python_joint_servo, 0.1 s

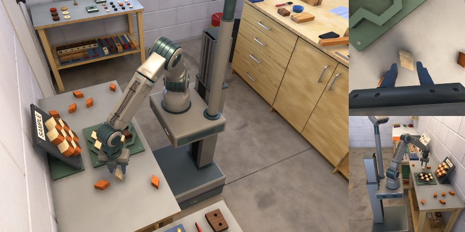R joints -58 34 -27 99 19 52 -38, 471 315 56, 0 0 -100, -87 49 0, 42. Torso joints 480. Base. Camera 532 963 993, -31 -64 -71, -91 42 2
arm.servo_j([-1.005, 0.586, -0.476, 1.736, 0.324, 0.902, -0.667])
arm.gripper.move(0.042)
torso.move(0.480)
base.move(0.000, 0.000, 0.000)

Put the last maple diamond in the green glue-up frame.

arm.servo_j([-1.001, 0.599, -0.469, 1.740, 0.331, 0.886, -0.670])
